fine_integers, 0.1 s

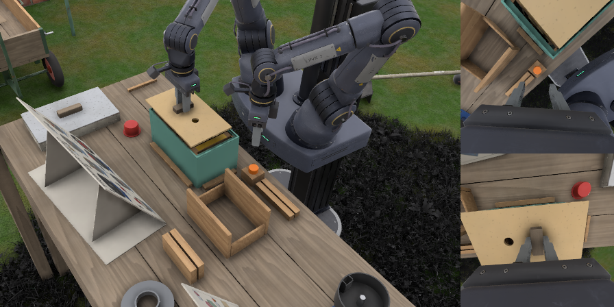R 430 -28 178, 0 -1 -100, 11 -99 1, 23. L 311 188 182, 0 0 -100, -69 -72 0, 50. Base. Camera 903 936 1049, -40 -59 -71, -85 52 4
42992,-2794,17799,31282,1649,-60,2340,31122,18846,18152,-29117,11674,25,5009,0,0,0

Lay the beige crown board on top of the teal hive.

43120,-2021,16132,31337,1666,-33,1555,31128,18839,18146,-29116,11672,30,5009,0,-1,-1
